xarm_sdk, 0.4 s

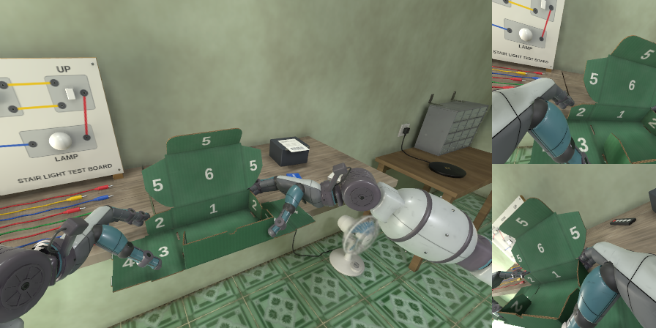R 881 -91 860, 0 89 -46, 100 0 0, 119, tips 18 -16 149, 31 133 148, 8 133 154. L 902 178 860, 12 -73 -67, -99 -8 -8, 119, tips 21 13 152, 30 -124 155, 6 -130 154. Base. Camera 454 161 1250, 79 -40 -46, -44 -90 2
right.set_servo_cartesian([880.8, -91.1, 859.7, 179.7, -62.6, 90.1])
right.set_gripper_position(850)
right.move_thumb(18.4, -16.0, 149.4)
right.move_index(31.0, 132.8, 147.7)
right.move_middle(7.8, 132.8, 153.5)
left.set_servo_cartesian([902.2, 178.1, 860.5, -173.0, -47.6, -90.4])
left.set_gripper_position(850)
left.move_thumb(21.5, 13.4, 151.6)
left.move_index(30.0, -124.2, 155.3)
left.move_middle(5.7, -130.4, 154.4)
base.move(0.0, 0.0, 0.0)

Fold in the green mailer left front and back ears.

right.set_servo_cartesian([881.0, -91.6, 859.5, 180.2, -62.6, 89.6])
right.set_gripper_position(810)
right.move_thumb(16.9, -6.3, 151.0)
right.move_index(30.4, 127.8, 149.8)
right.move_middle(7.1, 116.3, 154.9)
left.set_servo_cartesian([858.6, 141.9, 859.0, -172.3, -47.4, -89.3])
left.move_thumb(21.5, 13.1, 152.0)
left.move_index(30.0, -130.9, 153.2)
left.move_middle(5.7, -129.7, 154.5)
base.move(-0.1, 0.0, 0.0)
